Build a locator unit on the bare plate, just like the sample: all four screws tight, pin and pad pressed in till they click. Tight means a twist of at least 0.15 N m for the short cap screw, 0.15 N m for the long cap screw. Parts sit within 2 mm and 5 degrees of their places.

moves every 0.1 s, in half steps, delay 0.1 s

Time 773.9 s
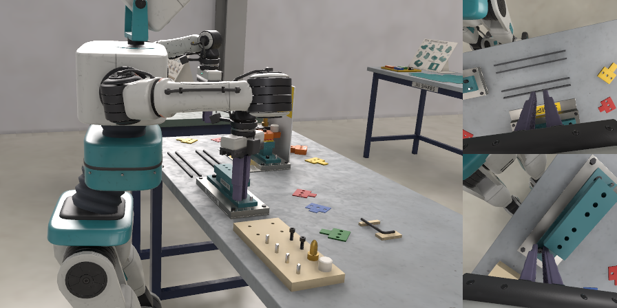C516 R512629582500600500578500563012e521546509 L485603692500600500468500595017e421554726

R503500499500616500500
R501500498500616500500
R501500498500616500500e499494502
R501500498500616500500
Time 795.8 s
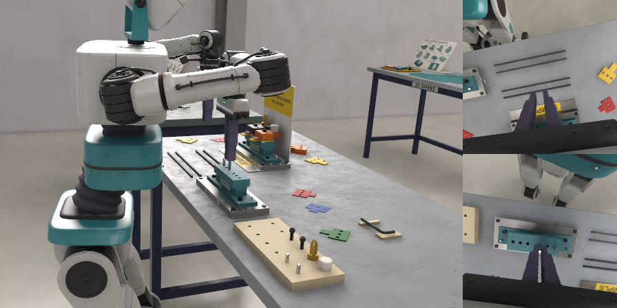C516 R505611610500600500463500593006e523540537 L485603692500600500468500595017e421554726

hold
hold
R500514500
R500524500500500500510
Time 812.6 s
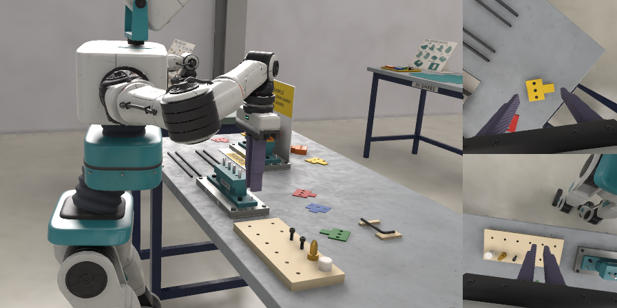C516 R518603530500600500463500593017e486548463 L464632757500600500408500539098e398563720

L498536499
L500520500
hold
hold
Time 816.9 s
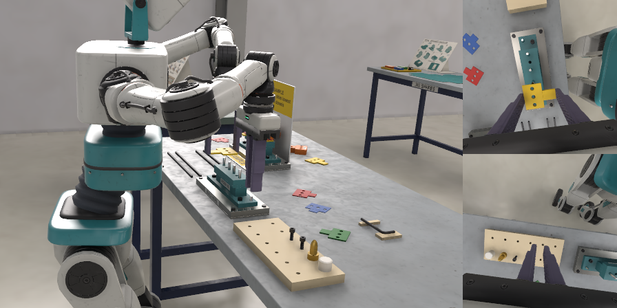C516 R518603530500600500463500593017e486547463 L499609614499600501407500462074e491530687

hold
hold
hold
L502504501
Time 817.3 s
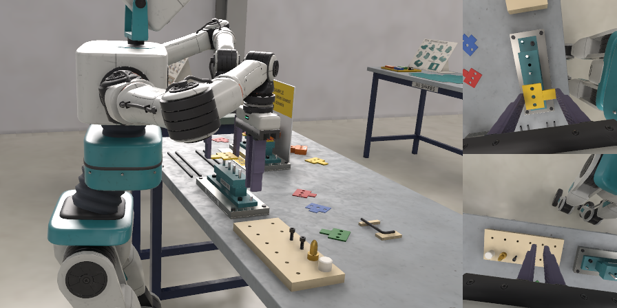C516 R518603530500600500463500593017e486547463 L499610613500600500407500462074e491531687

L502510501
L500514500
L500514500
L500510500
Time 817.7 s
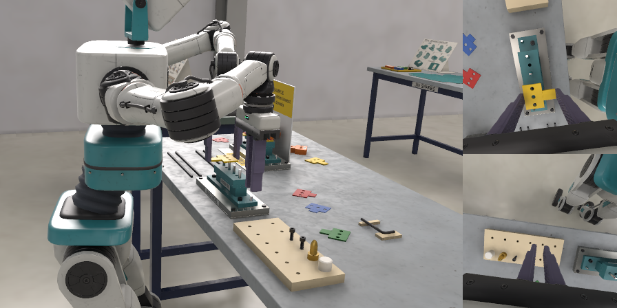C516 R518603530500600500463500593017e486547463 L500613613500600500407500462074e492532687

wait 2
L500498500
L500500500
L500516500
L500532500
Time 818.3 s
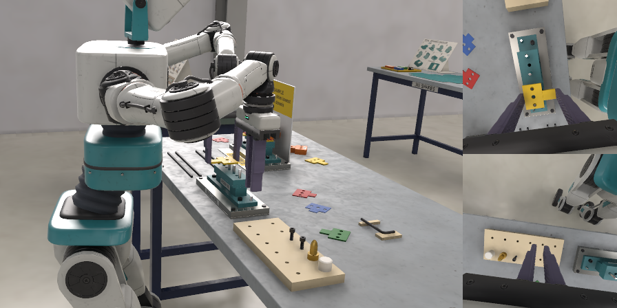C516 R518603530500600500463500593017e486547463 L500614613500600500407500462074e492533687

L500524500
hold
hold
hold
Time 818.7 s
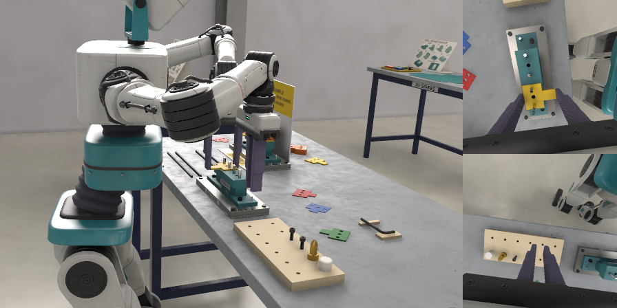C516 R518603530500600500463500593017e486547463 L500618613500600500407500463074e493535687

L500500500500500500511
hold
hold
hold
hold
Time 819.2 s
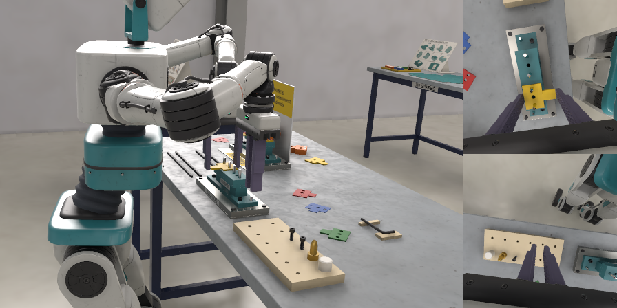C516 R518603530500600500463500593017e486547463 L500618613500600500407500462085e493535686

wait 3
L500494500
L500466500500498500500
L501440509500496500504
L499448551500488500500
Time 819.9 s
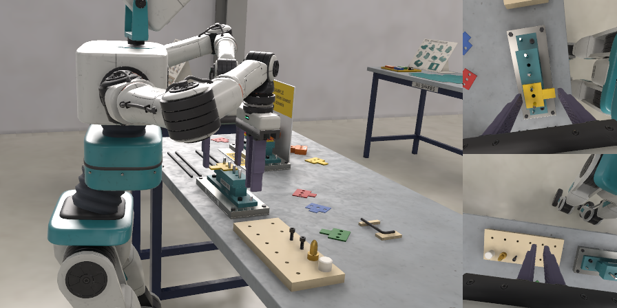C516 R518603530500600500463500593017e486547463 L500613614500600500408500462085e491532688

L498470598500476500500
L499492622500468500500e411510600
L497506626500462500500e400520594
L498512624501458503500e398530582
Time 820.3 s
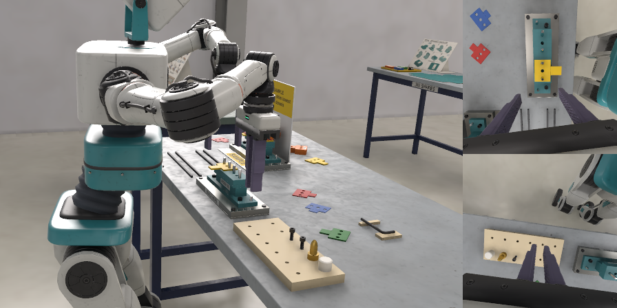C516 R518603531500600500463500593017e486547463 L500607635501600499417500444089e472534709

L499514627501456503500
L498514629502452501500
L498514629502448501500
L499516627504446501500
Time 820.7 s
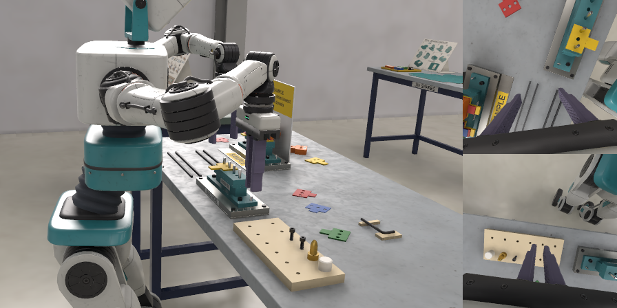C516 R518603530500600500463500593017e486547463 L499610663500600498442499419089e448544723

L499516627504444501500
L498516629502444501500
L498514629503444499500
L500514629504444500500
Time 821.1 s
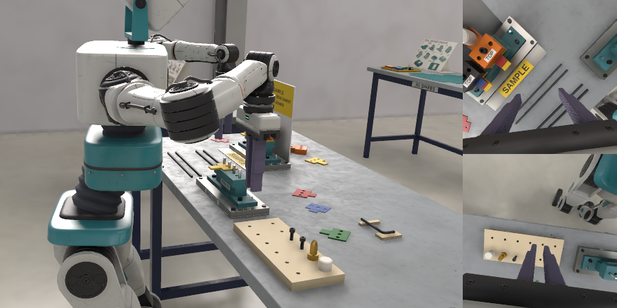C516 R518603530500600500463500593017e486547463 L499613691500600498481498402089e430552726

L500514629504444501500
L500514629502446501500
L500514629502448501500
L500516629504450501500
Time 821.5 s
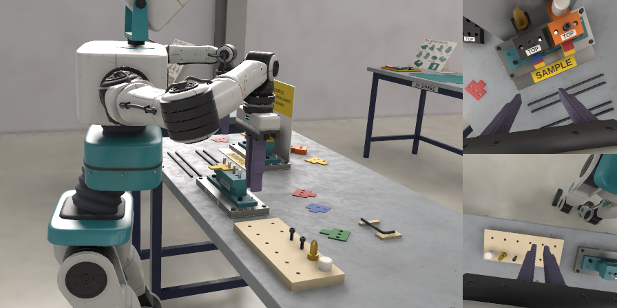C516 R518603530500600500463500593017e486547463 L499616719500600498523498403089e424554726

L500516629504454500500
L501514627503458499500
L500516625502462501500e532486500
Re499494502 L501522610504470500500e539484500
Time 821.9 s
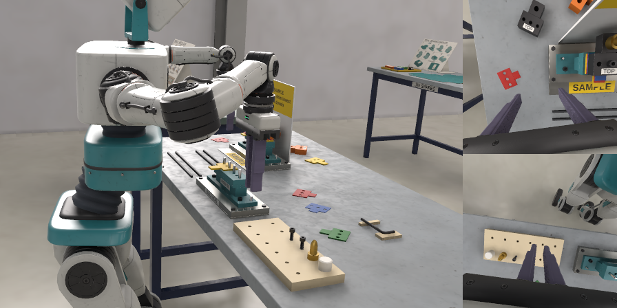C516 R518603530500600500463500593017e486547463 L499619747500600498554498416089e428553726

L502528591504476500500
L503534564504484500500
L502538533504492501500
L501524513
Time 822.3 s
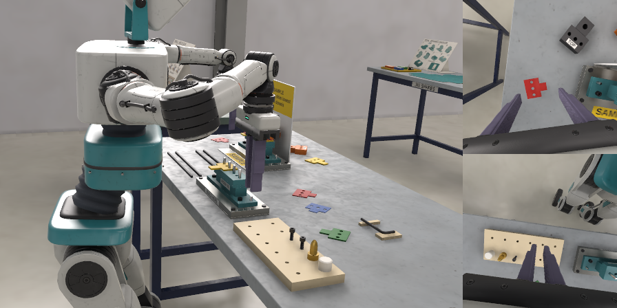C516 R518603530500600500463500593017e486547463 L499626764500600499567499426089e436552726

hold
hold
L502500501
L500506500
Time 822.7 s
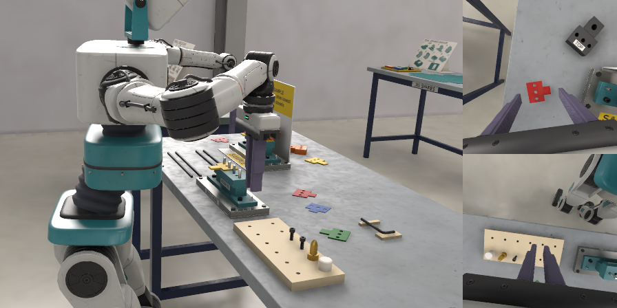C516 R518603530500600500463500593017e486547463 L499628765500600500567500426089e436553726

L496526499501498498500
L492546499
L494548500
L498536499
